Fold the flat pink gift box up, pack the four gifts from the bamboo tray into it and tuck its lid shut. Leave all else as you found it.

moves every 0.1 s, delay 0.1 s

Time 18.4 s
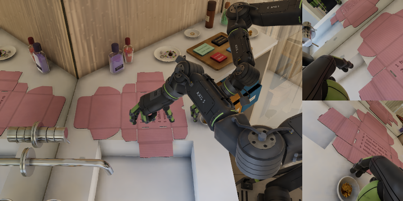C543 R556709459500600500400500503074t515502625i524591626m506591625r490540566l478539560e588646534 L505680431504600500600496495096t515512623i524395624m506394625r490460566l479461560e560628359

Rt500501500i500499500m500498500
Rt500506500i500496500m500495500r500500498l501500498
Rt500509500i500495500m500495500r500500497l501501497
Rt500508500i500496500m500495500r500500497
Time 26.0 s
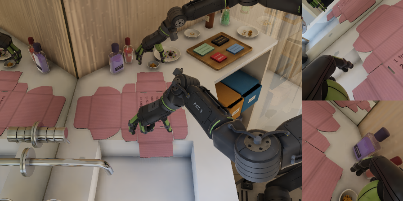C543 R502699535502600500400502495088t515496625i524598626m506598626r490540566l479539559e597629552 L503694430504600500600496495096t515512623i524395624m506394625r490460566l479461560e560634360

R497497482500496500500 L500519499
R496498481500496500500t500495499i500504499m500505500 L500517499500500500500
R497499481500496499500 L500516499
R497500482500496499500t500496499i500504499m500505500 L501514499
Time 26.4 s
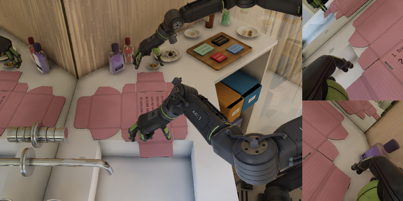C543 R500699527503600501401503489096t515490624i524601626m506603626r490540566l479539559e594629549 L503703430504600499600496495096t515512623i524395624m506394625r490460566l479461560e561638361

R497506482500496499500 L502513499
R498513484500497500500 L502512500
R501520490500498500500 L502512500
R502522497 L501510499
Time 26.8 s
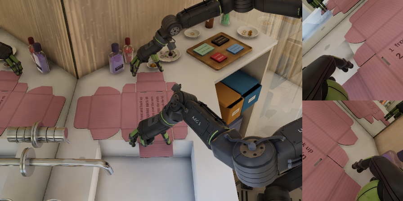C543 R499704521504600501401504484096t515488623i524606624m506606626r490540566l479539559e592633544 L503709430504600499600496495096t515512623i524395624m506394625r490460566l479461560e561641362

R502514500 L501505500
hold
R502499499
hold
